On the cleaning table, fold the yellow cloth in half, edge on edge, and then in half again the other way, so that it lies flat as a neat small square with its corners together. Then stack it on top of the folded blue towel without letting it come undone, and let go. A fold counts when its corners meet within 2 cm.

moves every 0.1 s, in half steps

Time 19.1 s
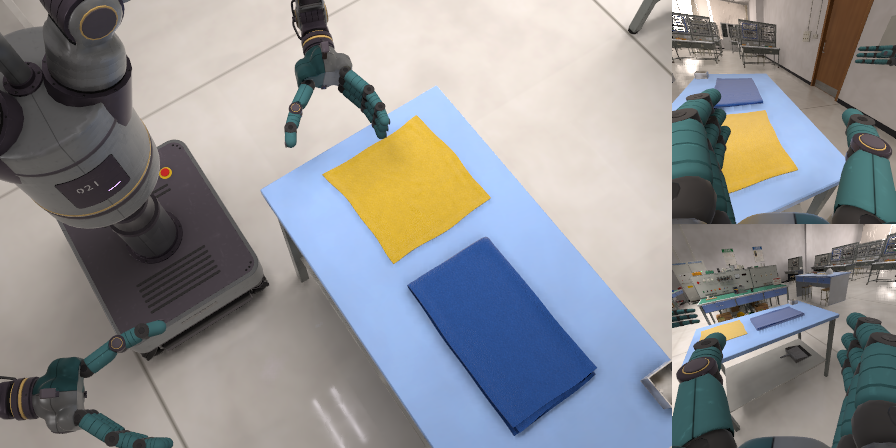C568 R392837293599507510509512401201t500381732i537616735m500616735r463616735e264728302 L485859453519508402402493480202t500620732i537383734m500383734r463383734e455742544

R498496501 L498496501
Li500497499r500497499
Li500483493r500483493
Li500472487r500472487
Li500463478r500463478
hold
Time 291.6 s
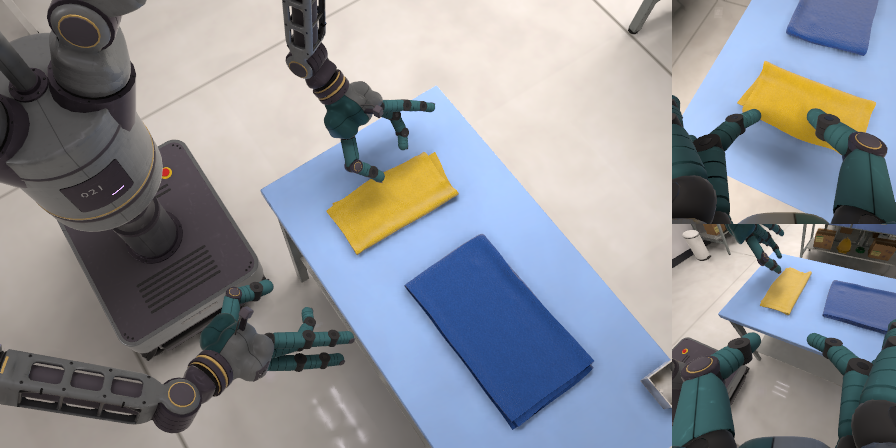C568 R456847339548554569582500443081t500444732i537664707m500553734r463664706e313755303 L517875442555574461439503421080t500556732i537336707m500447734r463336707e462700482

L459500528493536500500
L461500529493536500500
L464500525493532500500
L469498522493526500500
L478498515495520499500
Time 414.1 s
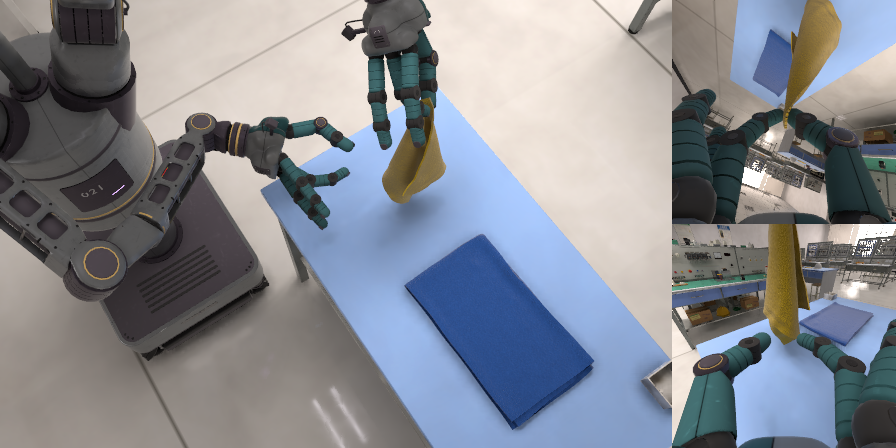C568 R486860434598514484484500401044t500462732i537664707m500535735r463664706e359816349 L532787426534579448544535583000t500517732i537376732m500489735r463376732e412655448

hold
hold
hold
hold
hold
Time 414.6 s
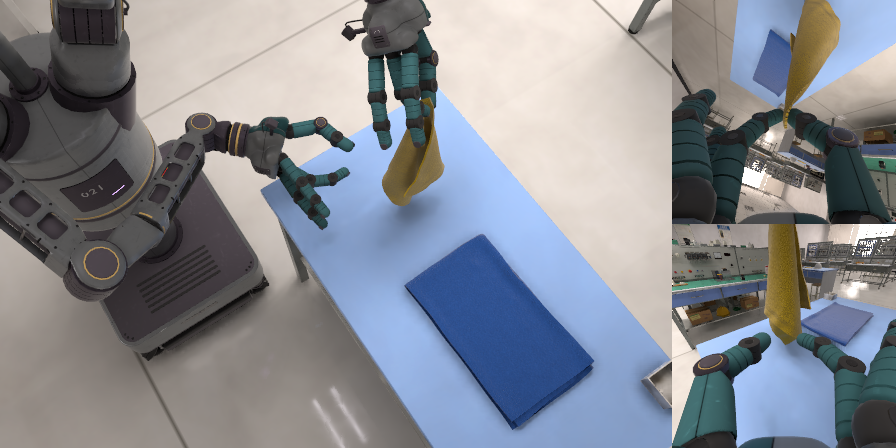C568 R486860434598514484484500401044t500462732i537664707m500535735r463664706e359816349 L532787426534579448544535583000t500517732i537376732m500489735r463376732e412655448

hold
hold
hold
hold
hold
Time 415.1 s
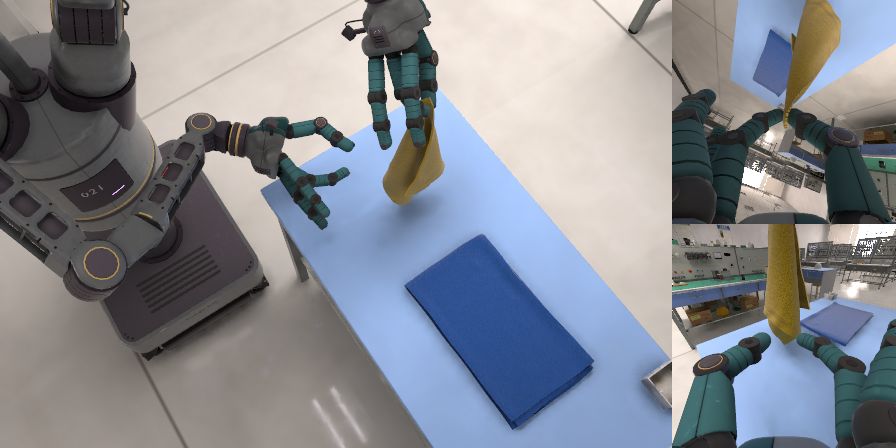C568 R486860434598514484484500401044t500462732i537664707m500535735r463664706e359816349 L532787426534579448544535583000t500517732i537376732m500489735r463376732e412655448

hold
hold
hold
hold
hold
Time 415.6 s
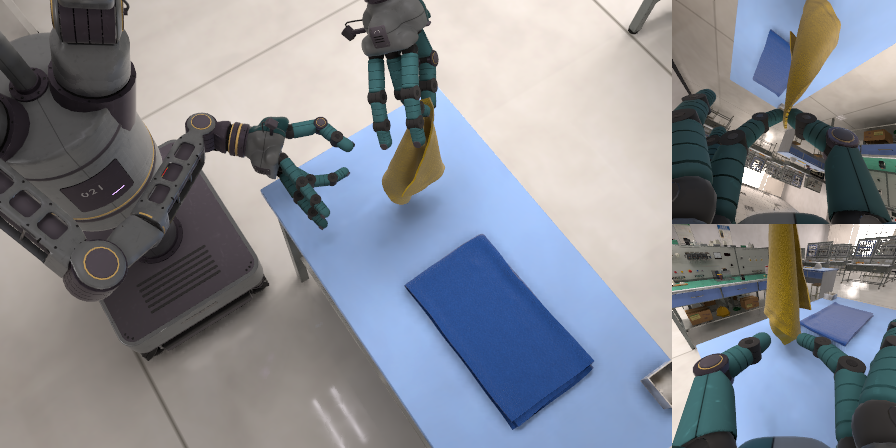C568 R486860434598514484484500401044t500462732i537664707m500535735r463664706e359816349 L532787426534579448544535583000t500517732i537376732m500489735r463376732e412655448

hold
hold
hold
hold
hold
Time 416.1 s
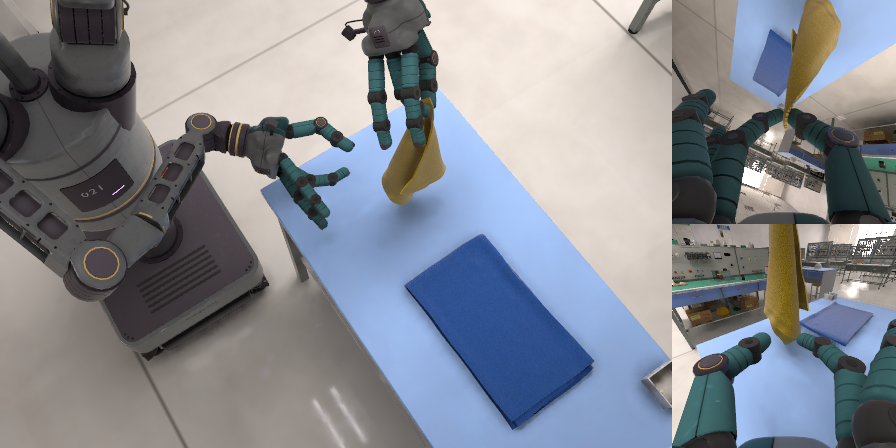C568 R486860434598514484484500401044t500462732i537664707m500535735r463664706e359816349 L532787426534579448544535583000t500517732i537376732m500489735r463376732e412655448

hold
hold
hold
hold
hold
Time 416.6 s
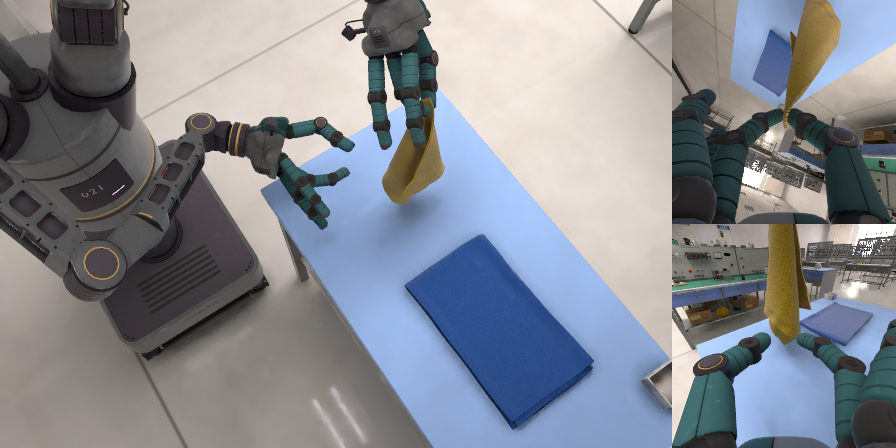C568 R486860434598514484484500401044t500462732i537664707m500535735r463664706e359816349 L532787426534579448544535583000t500517732i537376732m500489735r463376732e412655448

hold
hold
hold
hold
hold
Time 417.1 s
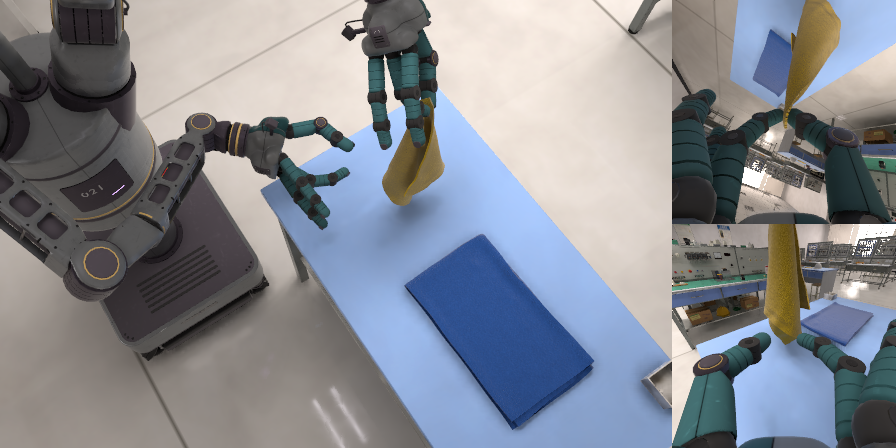C568 R486860434598514484484500401044t500462732i537664707m500535735r463664706e359816349 L532787426534579448544535583000t500517732i537376732m500489735r463376732e412655448

hold
hold
hold
hold
hold
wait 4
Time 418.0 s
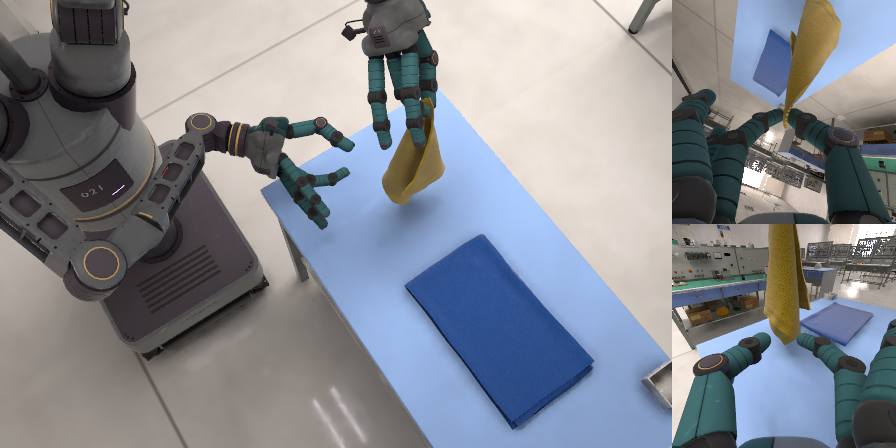C568 R486860434598514484484500401044t500462732i537664707m500535735r463664706e359816349 L532787426534579448544535583000t500517732i537376732m500489735r463376732e412655448

hold
hold
hold
hold
hold
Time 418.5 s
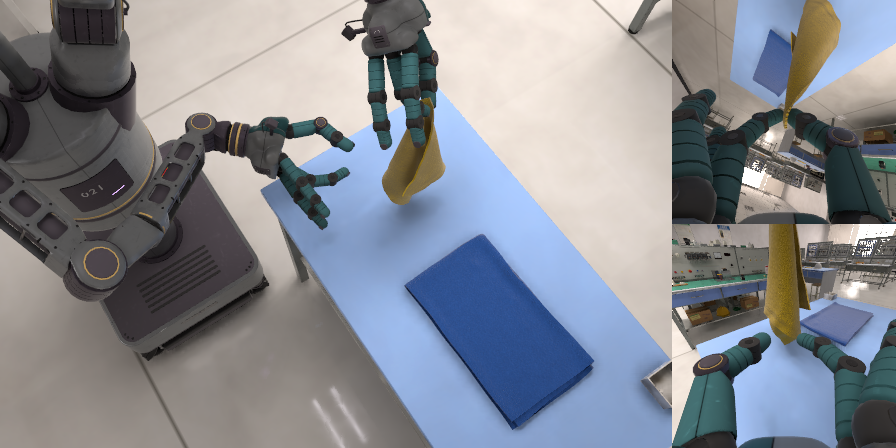C568 R486860434598514484484500401044t500462732i537664707m500535735r463664706e359816349 L532787426534579448544535583000t500517732i537376732m500489735r463376732e412655448

hold
hold
hold
hold
hold
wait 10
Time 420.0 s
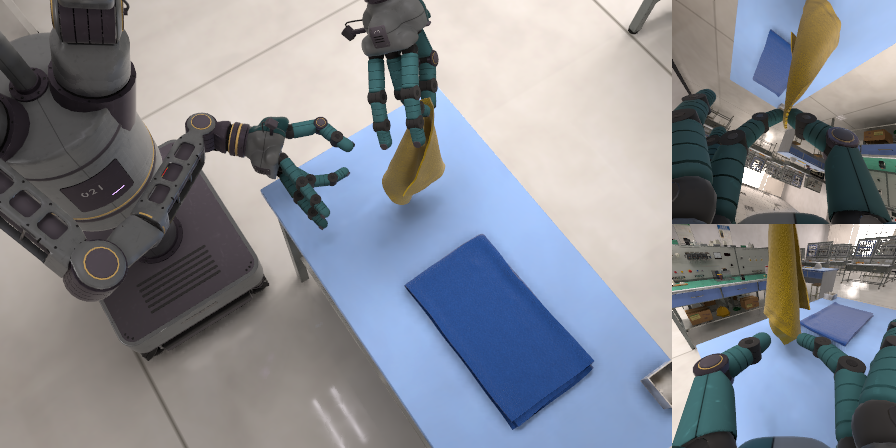C568 R486860434598514484484500401044t500462732i537664707m500535735r463664706e359816349 L532787426534579448544535583000t500517732i537376732m500489735r463376732e412655448

hold
hold
hold
hold
hold
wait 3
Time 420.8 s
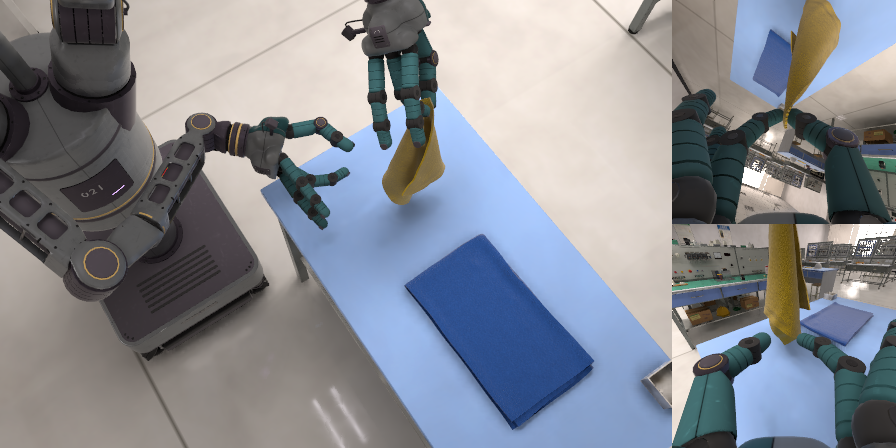C568 R486860434598514484484500401044t500462732i537664707m500535735r463664706e359816349 L532787426534579448544535583000t500517732i537376732m500489735r463376732e412655448

hold
hold
hold
hold
hold
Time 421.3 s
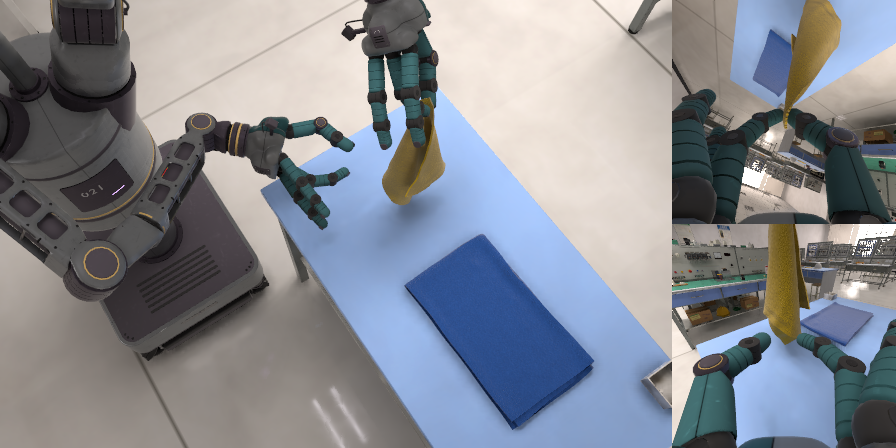C568 R486860434598514484484500401044t500462732i537664707m500535735r463664706e359816349 L532787426534579448544535583000t500517732i537376732m500489735r463376732e412655448

hold
hold
hold
hold
hold
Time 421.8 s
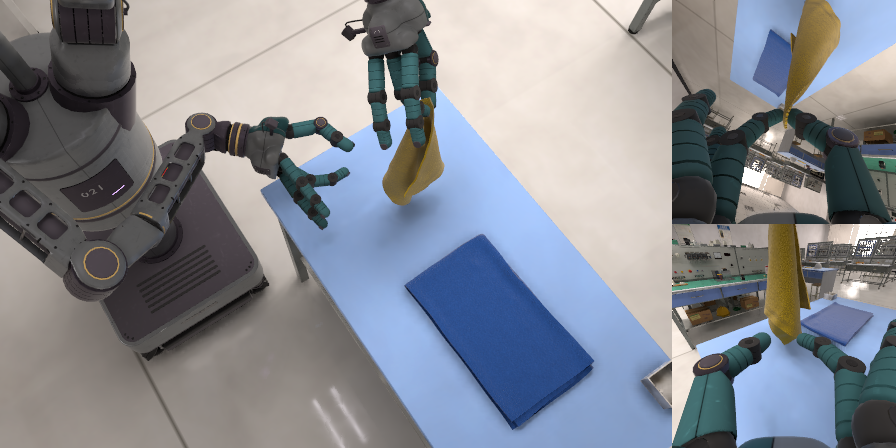C568 R486860434598514484484500401044t500462732i537664707m500535735r463664706e359816349 L532787426534579448544535583000t500517732i537376732m500489735r463376732e412655448

hold
hold
hold
hold
hold
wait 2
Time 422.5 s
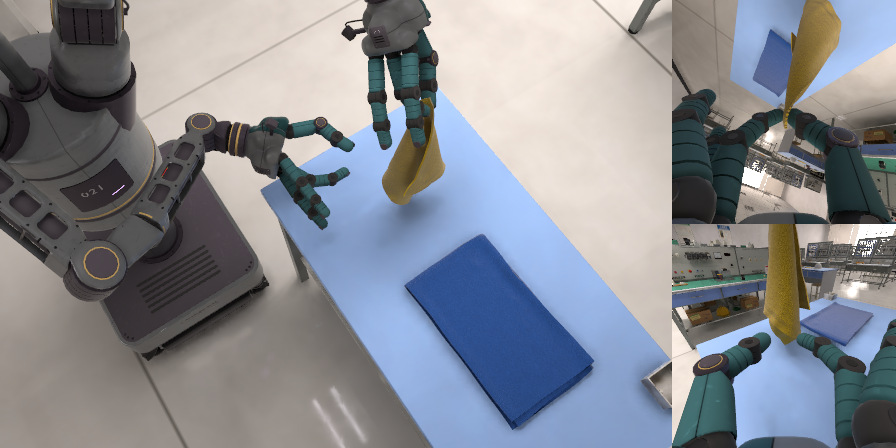C568 R486860434598514484484500401044t500462732i537664707m500535735r463664706e359816349 L532787426534579448544535583000t500517732i537376732m500489735r463376732e412655448

L497494499501496497500
L496494498503490494500
L494494497506486490500
L494492497508480486500
L497492495509474483500
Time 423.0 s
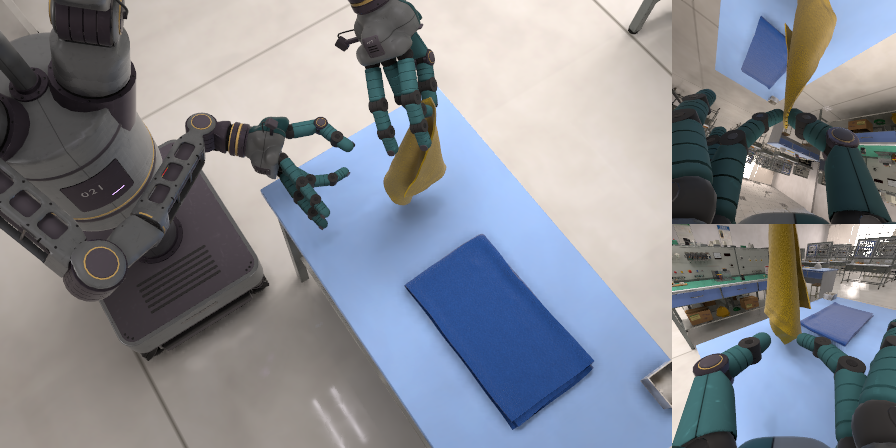C568 R486860434598514484483500401044t500462732i537664707m500535735r463664706e359816349 L533786426544578455537530588000t500517732i537376732m500489735r463376732e405653446

L496494493511472480500
L497496495511472480500
L495496496511472480500
L496496498511474482500
R497496499 L495496496512476484500e463530383
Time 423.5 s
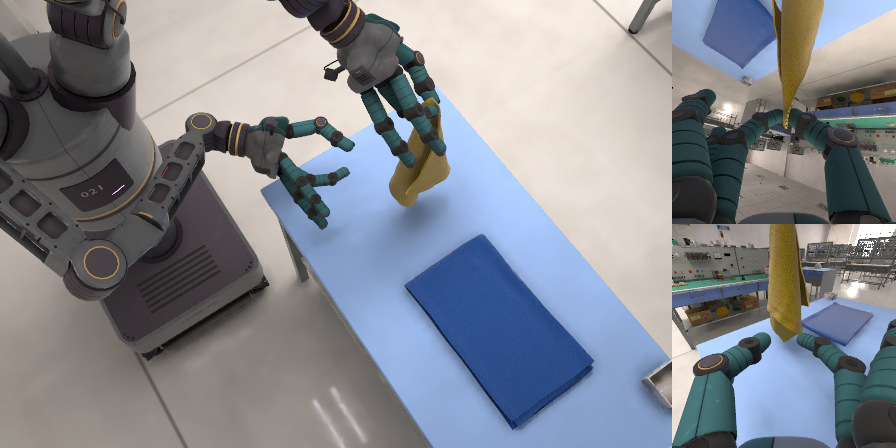C568 R486860434598514484483500401044t500462732i537664707m500535735r463664706e359816349 L534786425567571478515516598000t500517732i537376732m500489735r463376732e392651435

L497496495511476482500e462546361
L497496495511476482500e461558359
L498496497509476483500e459568364
L500496496509478483500e462576372
L500498496509478483500e461582379
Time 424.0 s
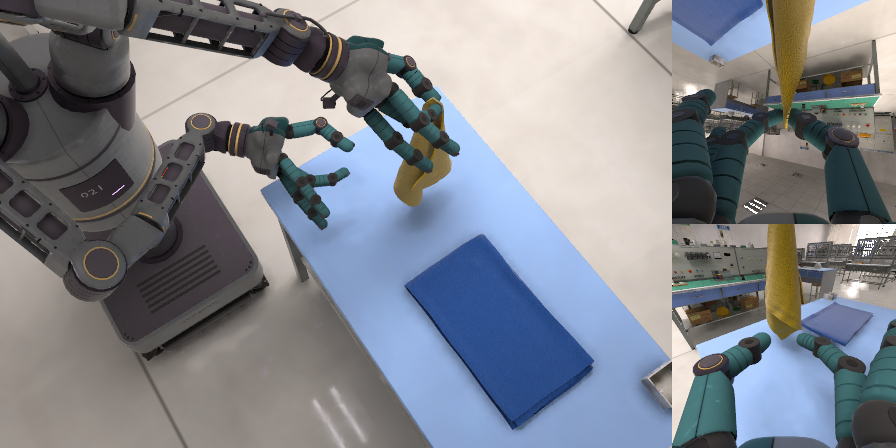C568 R486860434598514484483500401044t500462732i537664707m500535735r463664706e359816349 L535786424579562497497508600000t500517732i537376732m500489735r463376732e380665402

L499498494509478483500
L499498494510478485500
L500496493512478484500
L501496495511476482500
L500498493510474481500
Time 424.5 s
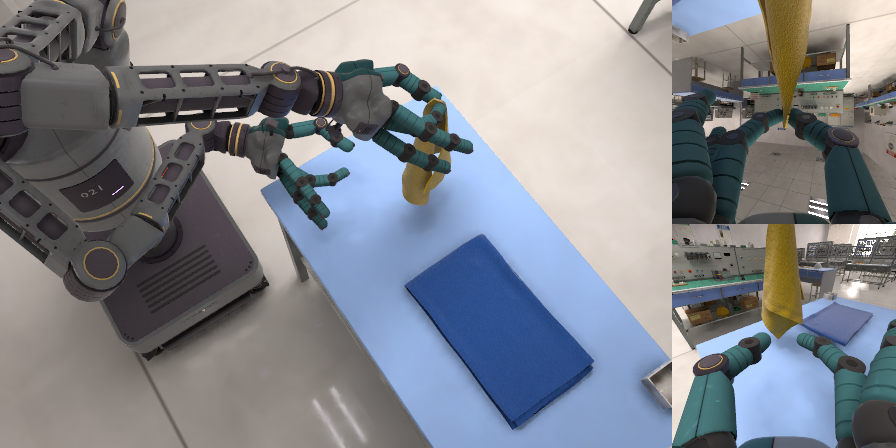C568 R486860434598514484483500401044t500462732i537664707m500535735r463664706e359816349 L536785423585548522474502597000t500517732i537376732m500489735r463376732e369690375

L503498494511474480500
L503498494513472479500
L502500492511472480500
L502500492511476482500
L501498495510480485500
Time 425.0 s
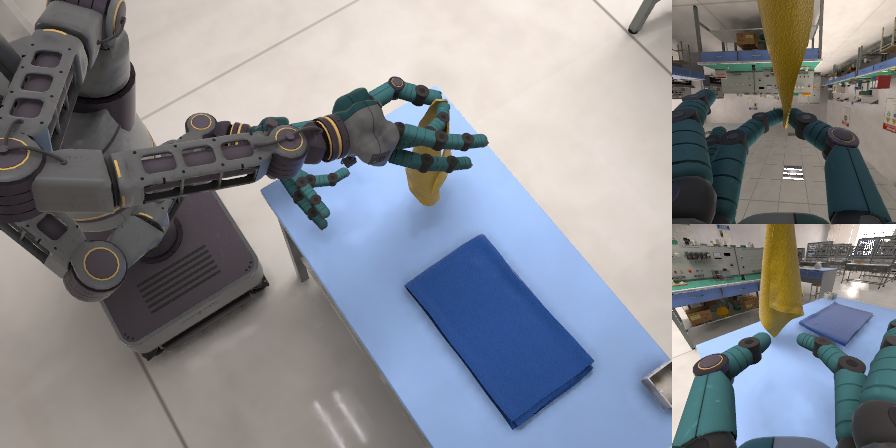C568 R486860434598514484483500401044t500462732i537664707m500535735r463664706e359816349 L537785422583531547451500587000t500517732i537376732m500489735r463376732e362722357

L501498497507486489500
L500498496504490491500
hold
L496496500502500499500
L497494502
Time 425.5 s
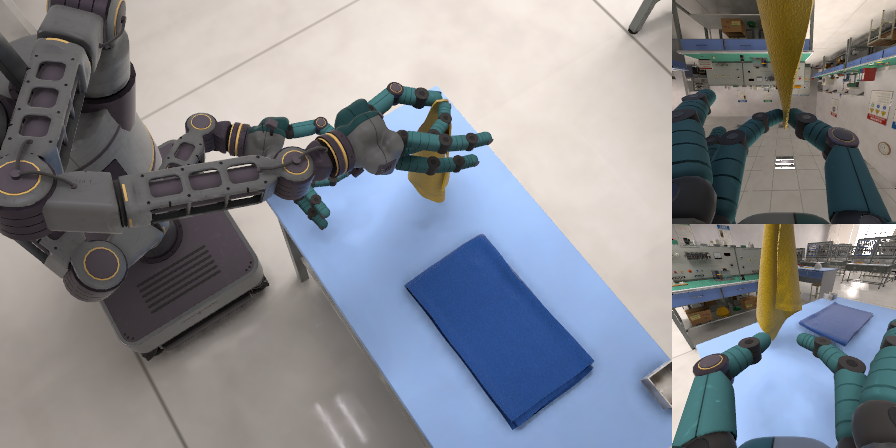C568 R486860434598514484484500401044t500462732i537664707m500535735r463664706e359816349 L538786422581526553445500584000t500517732i537376732m500489735r463376732e362734354

hold
hold
hold
hold
L498496501
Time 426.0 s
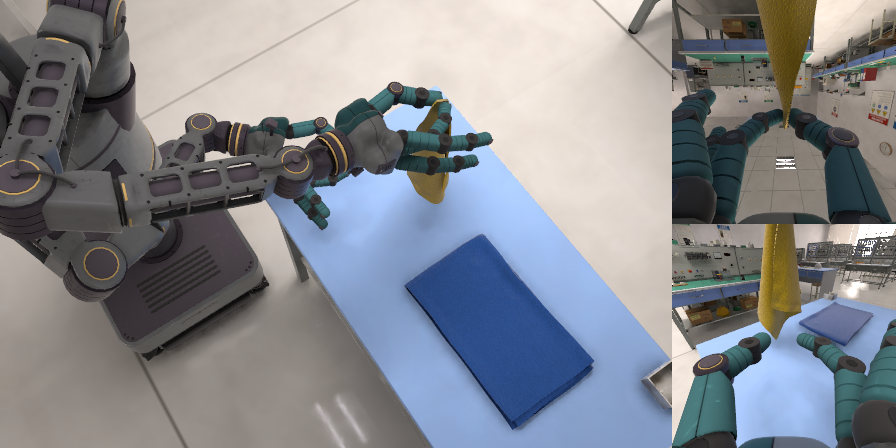C568 R486860434598514484484500401044t500462732i537664707m500535735r463664706e359816349 L538786422581526553446500584000t500517732i537376732m500489735r463376732e362734354

hold
hold
hold
hold
hold
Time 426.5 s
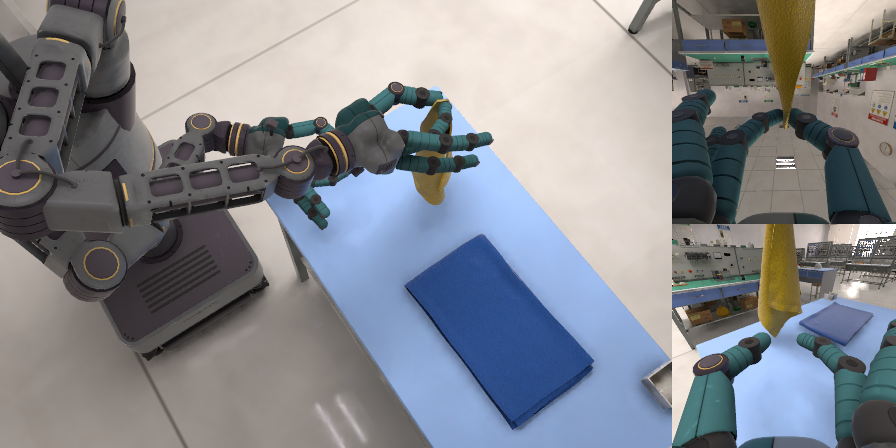C568 R486860434598514484484500401044t500462732i537664707m500535735r463664706e359816349 L538786422581526553446500584000t500517732i537376732m500489735r463376732e362734354

hold
hold
hold
hold
hold
